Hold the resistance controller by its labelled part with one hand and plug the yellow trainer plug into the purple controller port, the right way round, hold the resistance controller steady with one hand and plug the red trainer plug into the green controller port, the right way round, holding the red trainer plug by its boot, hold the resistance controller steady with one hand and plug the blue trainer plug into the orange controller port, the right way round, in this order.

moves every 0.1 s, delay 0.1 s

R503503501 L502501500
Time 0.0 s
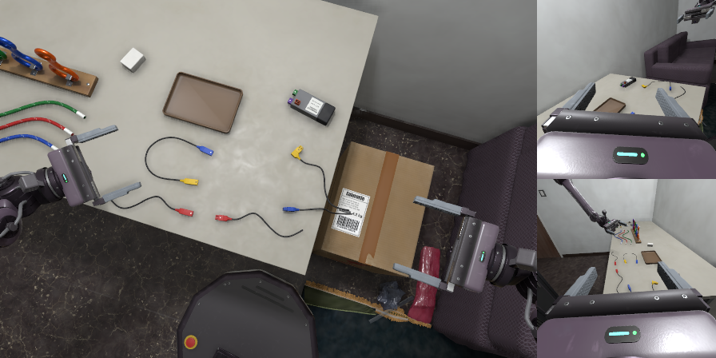C578 R559661261408519535535495594110e610586185 L430678300592508540536530412110e374602227

R501501503 L501500501
R503501502e503492500 L503500501e499503497
Re504493498 L504500500e497504497
Re505494497 Le495504496
R503502501e505495497 Le494505496
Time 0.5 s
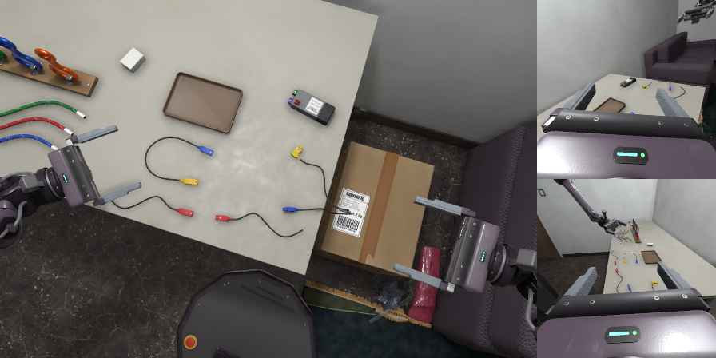C578 R559660261408519536535494593110e611586184 L431678300592508539536530411110e372602227

Re505496497 Le494506496
R501501503e505496496 Le494506496
R501502503e505497496 Le494506496
Re504498495 L502500501e494506496
Re504499494 Le495506497
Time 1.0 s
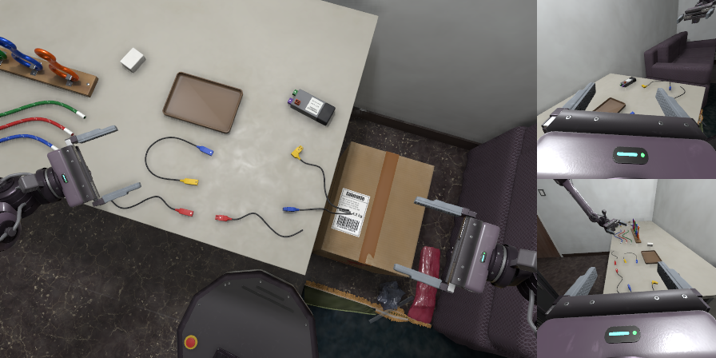C578 R559660261408519535535494594110e613588182 L430678300592508540536530411110e369603227

Re503499494 Le496506497
Re502499494 L502501501e496506497
R502502502e502498495 Le497506497
Re502496497
R502503502
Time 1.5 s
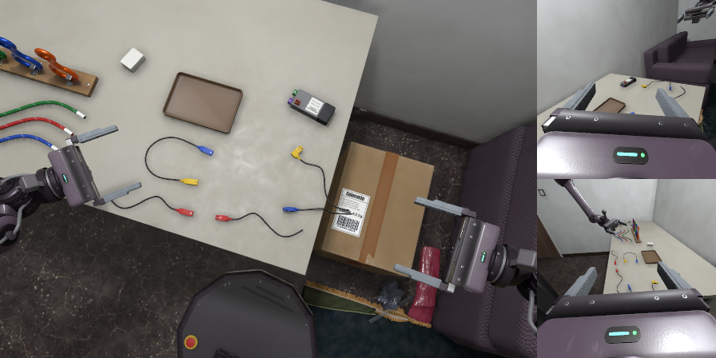C578 R559660261408519535535494594110e614591178 L430679300592508539536530411110e367604229

R502503502
hold
hold
R502502503499502500460 L508501504498497500500
R503502505497505499460e502492490 L516500508496494500500
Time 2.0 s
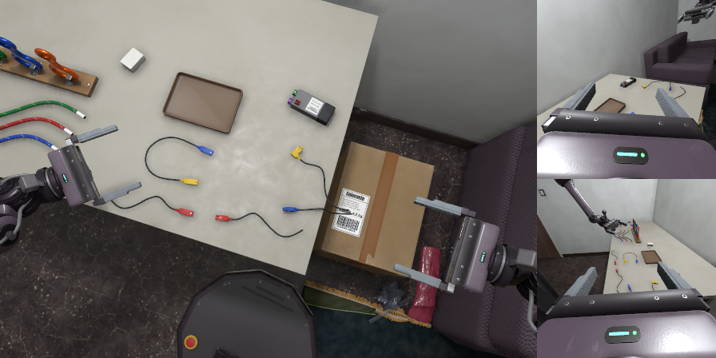C578 R559660261409519536536495593110e614591178 L431678301591508541537529412110e367604229

R504501506496509498460e503491482 L525498514494490500500
R504500507495511497500e503490479 L533497518493486500500
R504500508493512497460e502491479 L537497520492484499500
R504500509493513497460e501494478 L537498521491484499500
R504500509494513497460e500496479 L537499521490484499500
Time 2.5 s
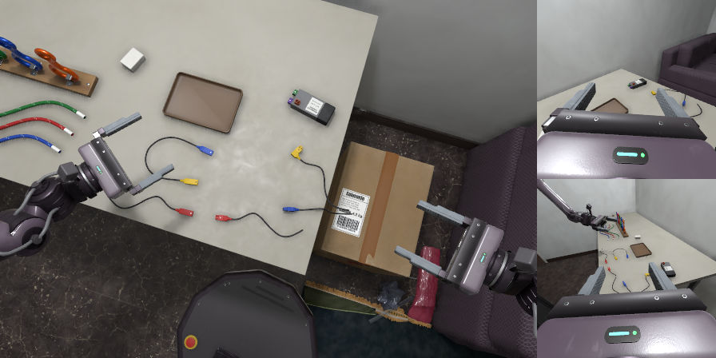C578 R560659265420529552555502584064e615589168 L448676310578514561559516421110e367607229

R504500509494512497469e499498479 L537499521491483499500
R505500508493513497500e499499479 L537499521491483500500
R505501507493513496500e498499482 L537499520490484500500
R505500508493513496500e498501486 L536500520490484499500
R505500508493513497500 L536500520491483499500
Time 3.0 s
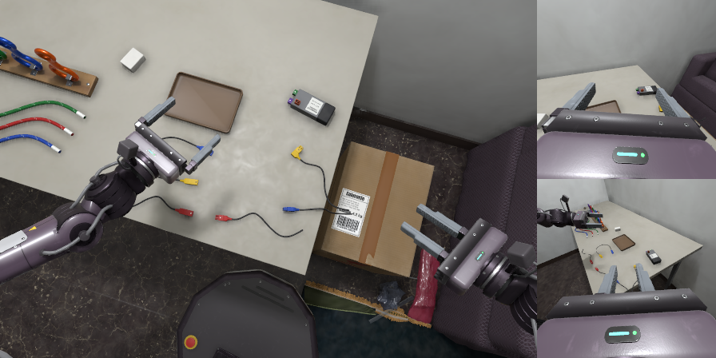C578 R561658268435540564572506569033e615589160 L466675320559524577579504439110e373622227

R505500507494513497500 L536500519491483500500
R505500507494513497500 L536500519491484499500
R505500507493513497500 L536500519491484499500
R505500507493512497500 L536499518490484499500
R505500506493512497500 L536499517490484499500
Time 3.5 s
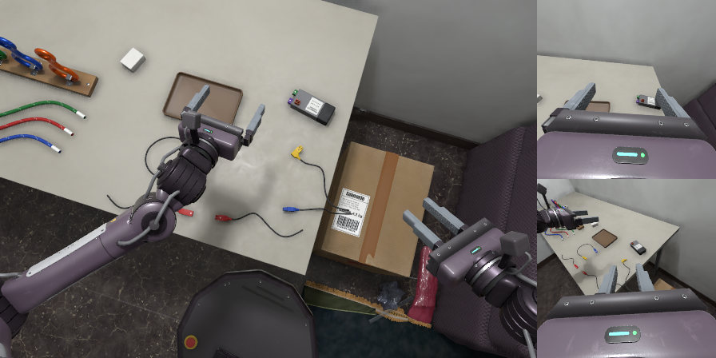C578 R563657272457553573588509546033e615588157 L487673331531539587595492469110e402651231

R505499506494513496500 L536500517491484499500e551515523
R504500507494513496500 L536500517491484500500e547503536
R504501506493513497500 L536499516491484500500e544493543
R505500506493513497500 L537499516491484499500e544485543
R505499505493513497500 L537499516490484499500e544479540
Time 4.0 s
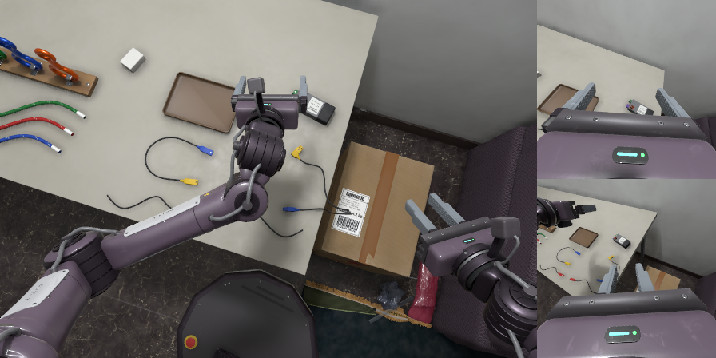C578 R565656275477564573597507524033e615587160 L505672340508552585599489498110e428654248

R505499505493513497500 L536499516490484499500e546476532
R505499505493513497500 L536498516491484499500
R505500504493512497500 L536498515491484499500
R505500504494512496500 L535499514491485499500
R504500503495510497500 L528500512493489499500
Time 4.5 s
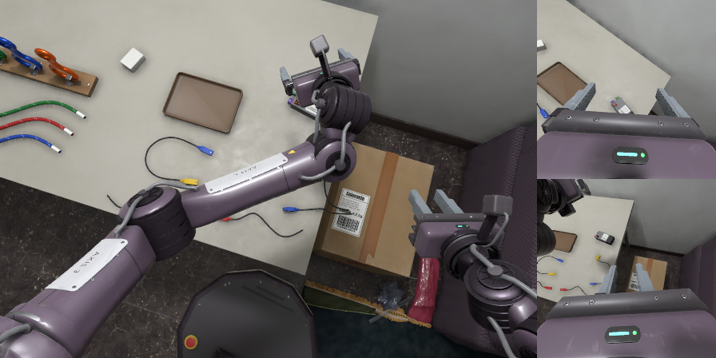C578 R567655277499574568600503499033e615582171 L524670348484566573595489530110e462639263

R503501502497506498500 L519502509496493500500
R502501501498503499500 L509503506498497500500
L504502503
hold
hold
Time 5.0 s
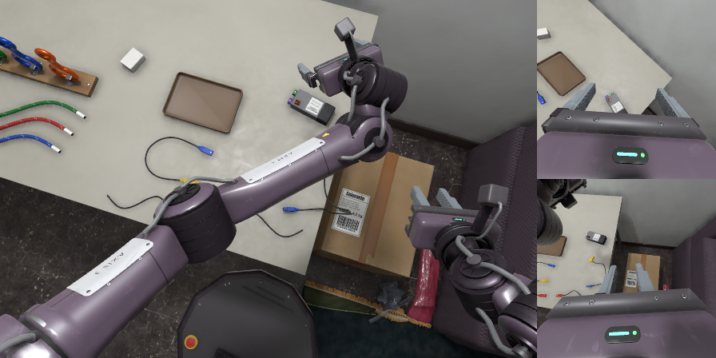C578 R567654278506576564600500490033e614580179 L530670351478570568591490540110e478629263

hold
hold
R503503501
R503504501
R504504501
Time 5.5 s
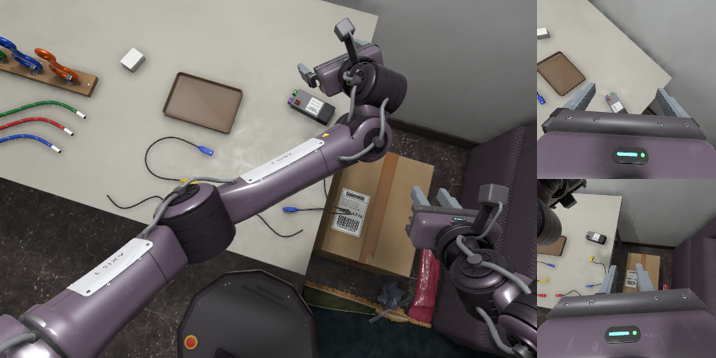C578 R568655278506576564600500491033e614580179 L530670351479570568591490539110e478629263

hold
hold
hold
R502504501 L503503501
R502507501e498501507 L503507501e492510502
R502512500e498507507 L503512502e492516502
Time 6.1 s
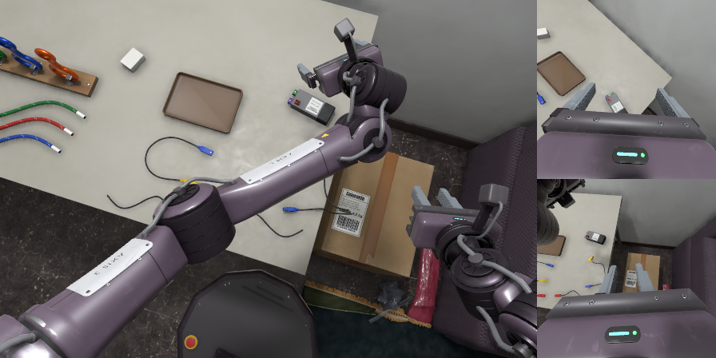C578 R568655278506576564600500491033e614580179 L530670350479570568591490539110e478629263

R502517500e498512507 L503518502e491522503
R502522501e498516507 L503522503e490525503
R501526501e499519508 L502526502e490526502
R501526501e499518508 L502525502e491525502
R502522501e498516507 L503522502e491524502
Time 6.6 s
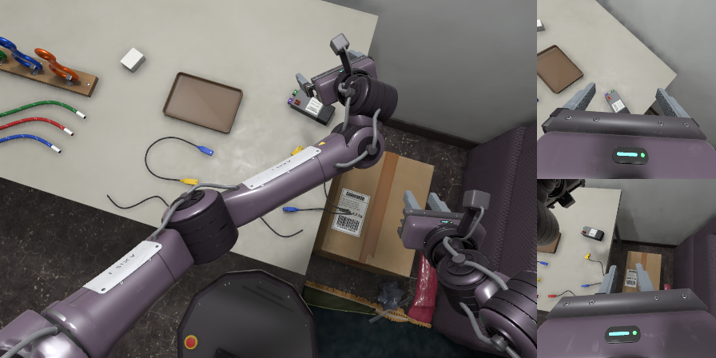C578 R568666278506576564600500491033e614589179 L530681350478570568591490539110e478638262

R502519500e499515506 L503519502e491524503
R502520500e499516506 L502520502e491525503
R502522501e499517507 L502522502e491525503
R502522501e499517507 L503522502e491524503
R501520501e499515507 L503520502e491524503
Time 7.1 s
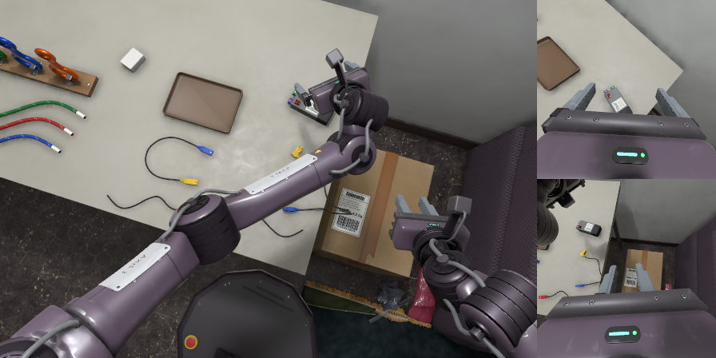C578 R568677278506576564600500491033e614600179 L530692351478570568591490539110e478649262

R501521500e499516506 L502521502e491525503
R502521500e499517506 L502521501e491525503
R502520501e499516506 L502520501e492524503
R502520501e498516506 L503520502e492523502
R502520500e499515506 L503520502e492523503
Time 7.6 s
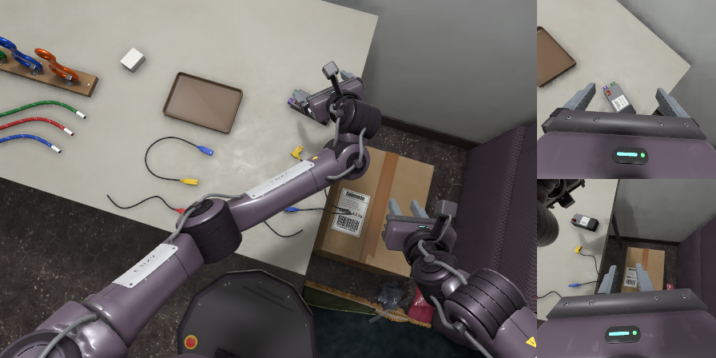C578 R568688278506576564600500491033e614612179 L530703351478570568591490539110e478662262

R502520500e499515506 L503520502e492523503
R501520501e498515506 L502520501e491524503
R501520501e498516506 L502520501e491524503
R502521501e499516506 L502521502e492523503
R502520500e499515506 L503520502e492523503
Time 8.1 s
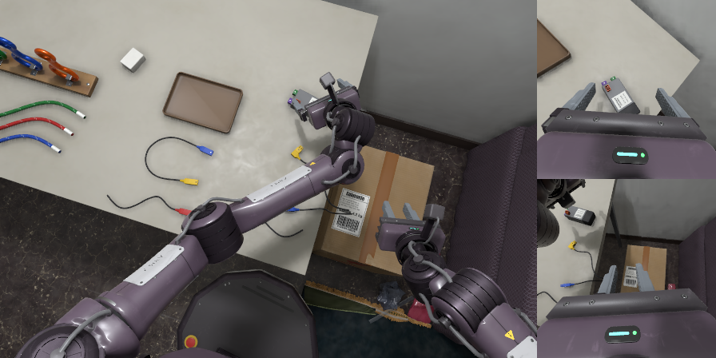C578 R568697278506576564600500491033e614620179 L530712350478570568591490539110e478670262

R502519500e499515506 L503518501e492523503
R501516500e499514505 L502515501e492522504
R501510500e498509505 L502511502e492517504
R502505501e498501506 Le492510503
hold
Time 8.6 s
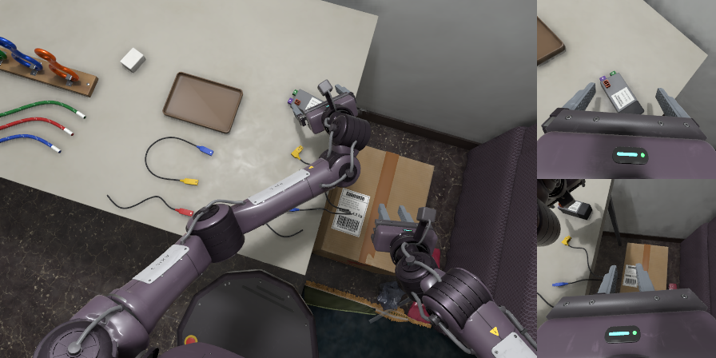C578 R568704278506576564600500491033e614629179 L530719351479570568591490539110e478679263

hold
R501503500
hold
L502505501
L502513501
L503520502
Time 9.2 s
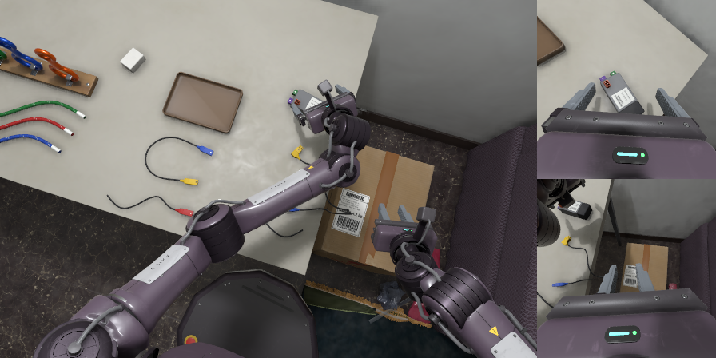C578 R568705278506576564600500490033e614629179 L530720350479570568591490539110e478680262

L503522503
L503522503
L503519502
L503515501
L503509501
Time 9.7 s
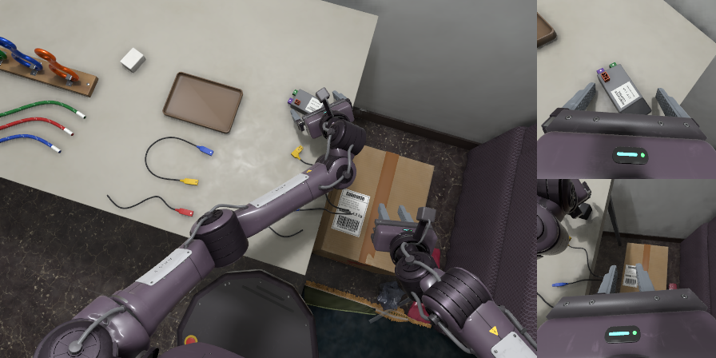C578 R568705278506576564600500491033e614629179 L531730351478570568591490539110e480680260

hold
L503502502499500500470
L502503502
L502503502500500501500
hold
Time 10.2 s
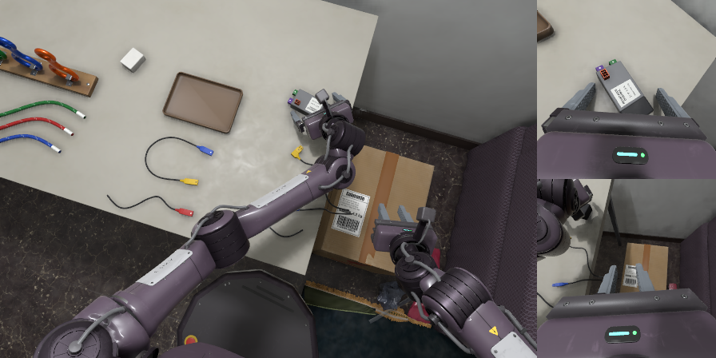C578 R568705278506576564600500491033e614629179 L530731351478571567591490540104e480680260

L503502502
hold
L503502502500500500486
L503503502
L502504502500500500490
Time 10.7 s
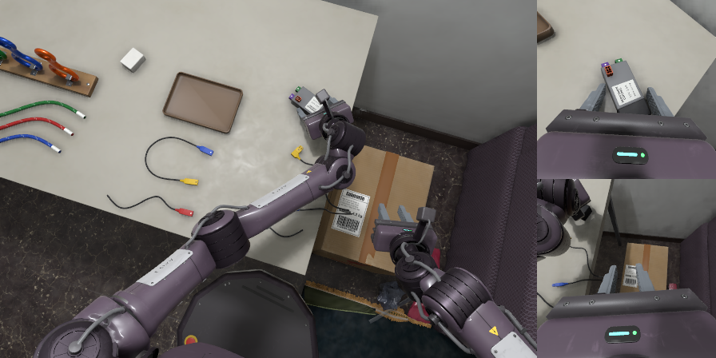C578 R568705278506576564600500491033e614629179 L531731351478571567591491539066e480680260

L502505502500500500490
L502505502500500501494
L502506502
hold
hold
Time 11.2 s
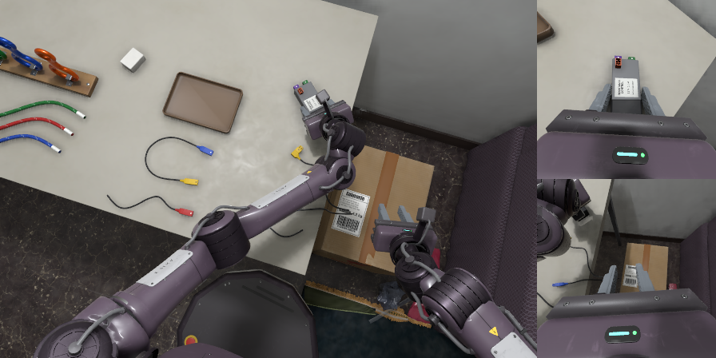C578 R568705278506576564600500491033e614629179 L531731351478570568591490539054e480680260

L502506502499500500490
L502506502499500500490
L502506502499499500490
hold
hold
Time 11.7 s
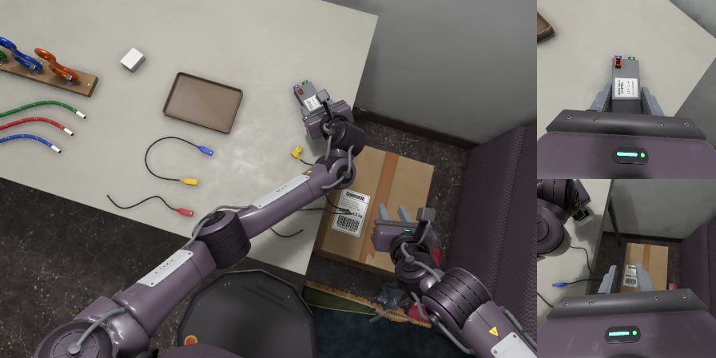C578 R568705278506576564600500491033e614629179 L531731351478570568591490540053e481679260

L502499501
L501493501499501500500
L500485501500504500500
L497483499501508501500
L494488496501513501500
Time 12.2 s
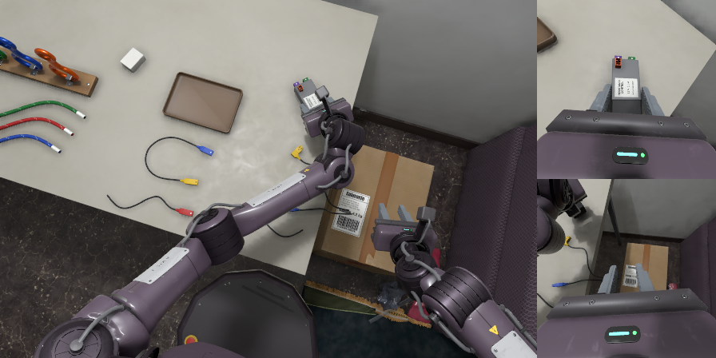C578 R568705278506576564600500491033e614629179 L530726351481571568593491536053e477682261

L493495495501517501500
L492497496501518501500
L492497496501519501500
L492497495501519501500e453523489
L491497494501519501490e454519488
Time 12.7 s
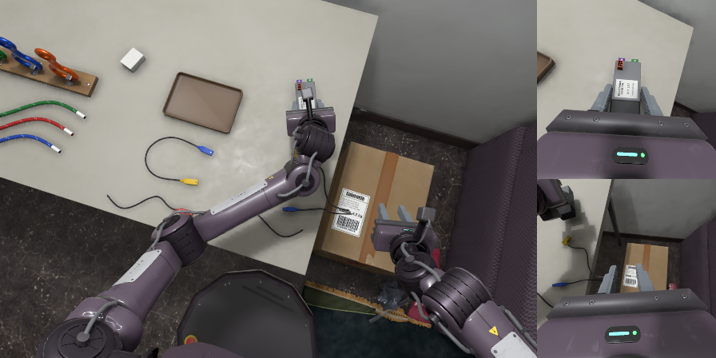C578 R568705278506576564600500491033e614629179 L525722347504569572600492503044e457694259

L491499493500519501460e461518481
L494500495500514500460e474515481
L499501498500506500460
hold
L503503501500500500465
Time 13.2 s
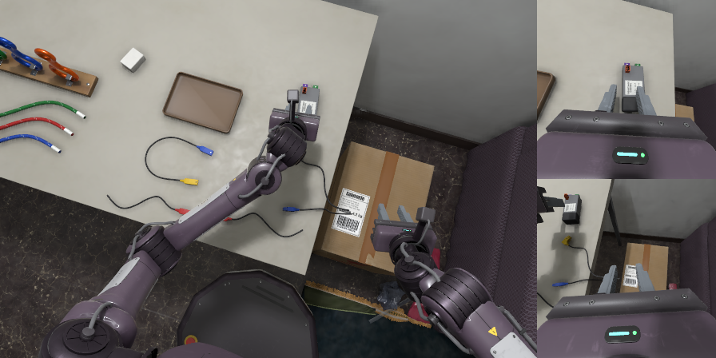C578 R568705278506576564600500491033e614629179 L521721345520569570598493479028e442701254

hold
hold
L506503500500498502540
R502502500 L510505499499497503540
L512506498499497504540
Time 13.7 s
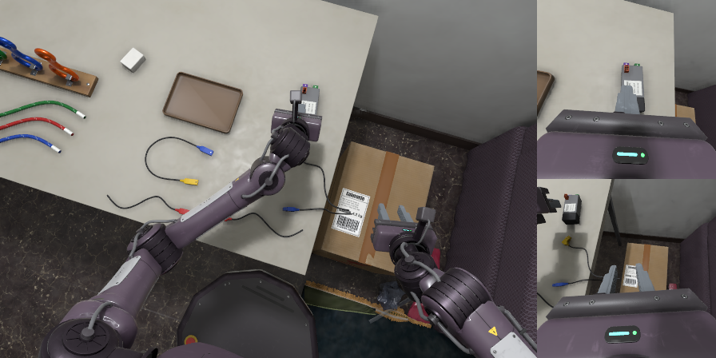C578 R568705278506576564600500491033e614629179 L522722345517569570598495481000e444699256

L511506498499496504540
L508505499499497503540
L506504500500498502540
L504503500500499501540
L503502500500500500528
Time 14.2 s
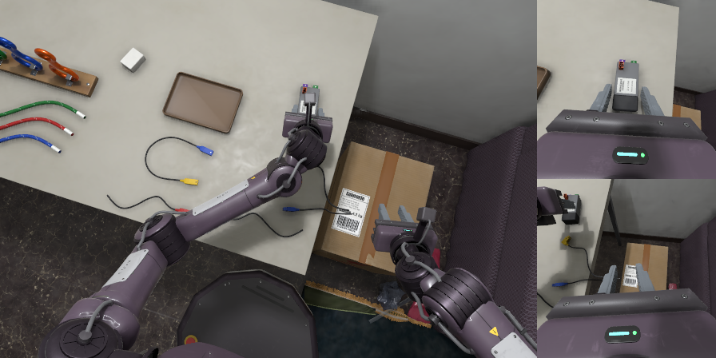C578 R568705278506576564600500491033e614629179 L526723344510570570599500486067e448696260

L502502500500500500500
hold
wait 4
L503503501
L504504501
hold
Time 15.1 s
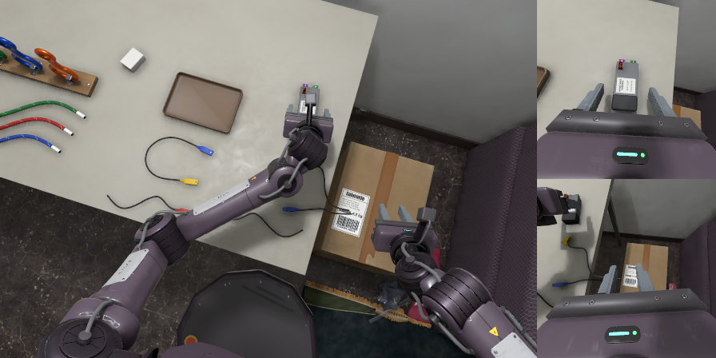C578 R568705278506576564600500491033e614629179 L526723344510570570599500486080e448696260

hold
hold
L502510506499500500500
L502517512
L503520513
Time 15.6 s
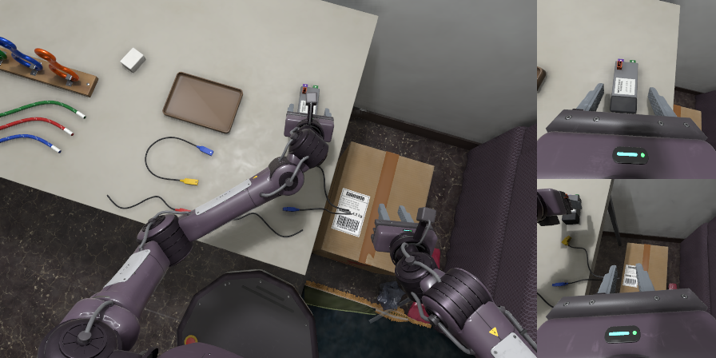C578 R568705278506576564600500491033e614629179 L527727346510571570599500486080e450696259

L503518511
L503514507
L502509505
hold
hold
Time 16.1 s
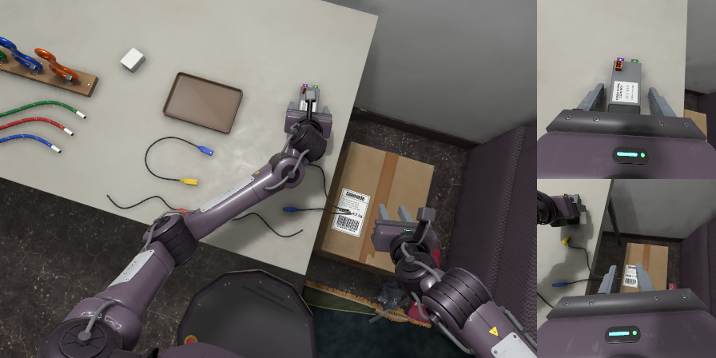C578 R568705278506576564600500491033e614629179 L527733350510571570599500486080e452696259

L502502500500500500460
L502503501500500500460
L502502501500500500460
L502502501500500500460
L501502500500500501460
L501502500500500501490
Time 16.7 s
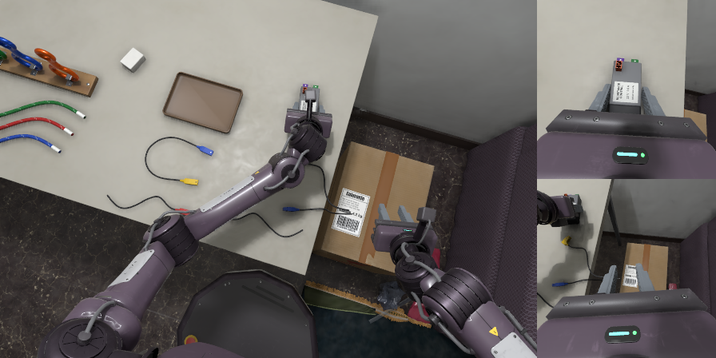C578 R568705278506576564600500491033e614629179 L527733350510571570599500486052e452696259

L502502501500500500490
L502502501499500500490
hold
hold
hold
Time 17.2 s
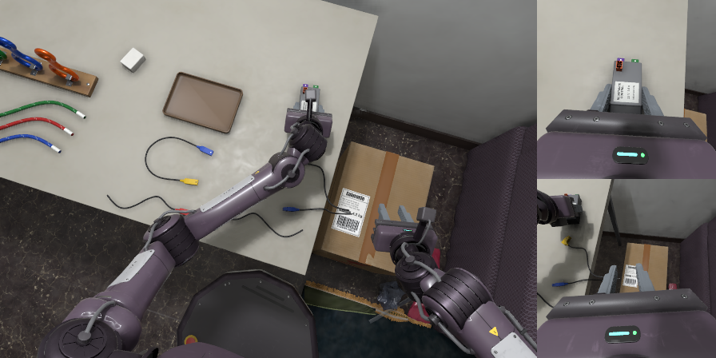C578 R568705278506576564600500491033e614629179 L527733350510571570599500486051e452696259

hold
L501496500
L501490500500501500500
L499487499500505500500
L496487496500509500500
L493491494500513500500
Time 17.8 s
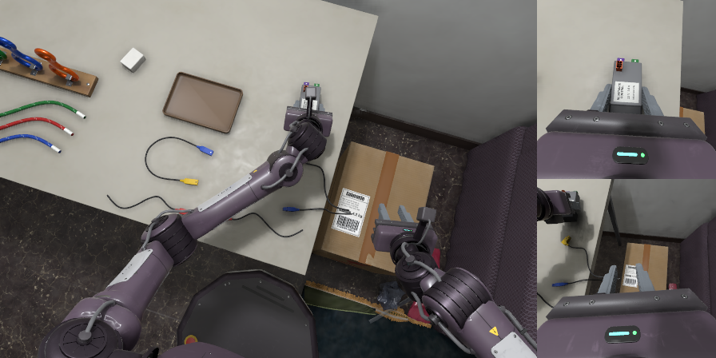C578 R568705278506576564600500491033e614629179 L526728349514571569598500481051e448697258

L491496493500517500500e473515481
L490499492500518500500e473514482
L490499491500518500500e479513481
R501502502 L490500491500518500500
R499503503500501500500 L491500491500518500500e489509483
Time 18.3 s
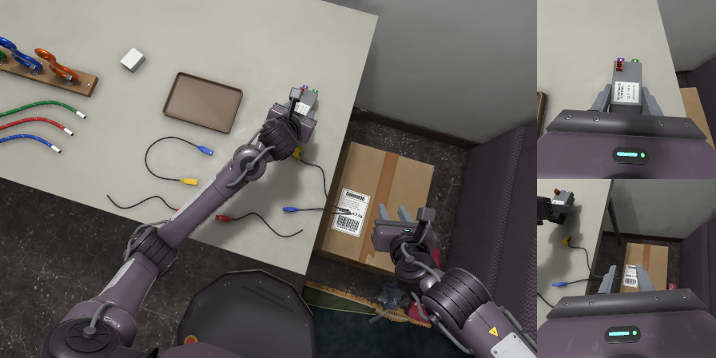C578 R568705278506576564600500491033e614629179 L521725345532571562589500454051e440702252

R493506508500502500500 L491500490500518500500e489505490
R487508514499503500500 L490501490499518500500e492503493
R482510518498505501500 L489502490499518500500e496502495
R480510520499505501500 L489502490499519500500e496500498
R479510519499505500500 L490502489499519500500e494498503
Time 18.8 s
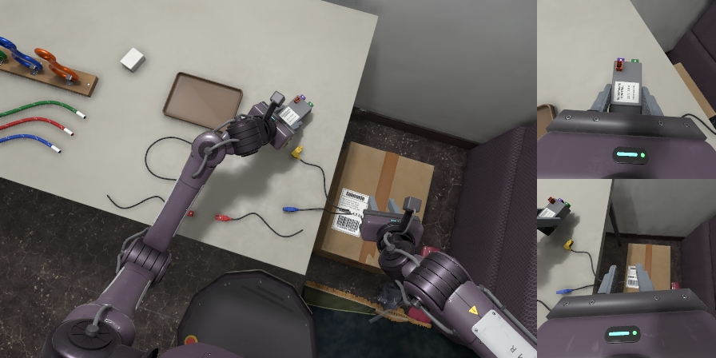C578 R561707285510577563599500484033e609629196 L513724339553571546565501424051e436704248

R480510519499506500500 L490501489499518500500e492496507
R480511520499505501500 L490502490500518500500e486493511
R479510520499505501500 L490502490500518500500e476489516
R479510520499505501500 L489502490499518500500e469485519
R479510519499505500500 L488502489499518500500e468481519
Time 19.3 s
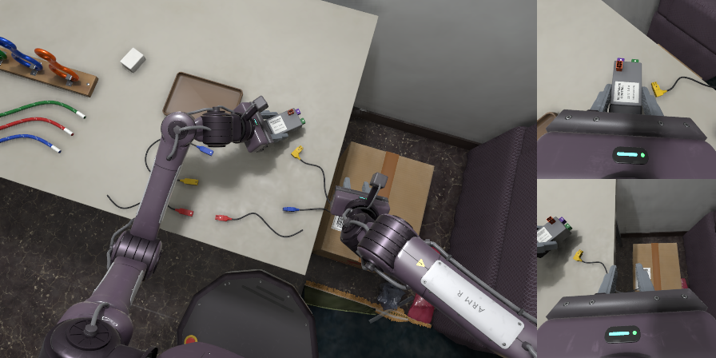C578 R550712294515578560597500476033e600631212 L507724333565571527538501407051e431701253

R480510520499505500500 L488502489499518500500e469479517
R479510519498505501500 L488503489499518500500e471479517
R480510519498506501500 L488503490499518500500e474478516
R480510520499506500500 L487503490500518500500e477477515
R479510520499505500500 L486503490500518500500e480476514
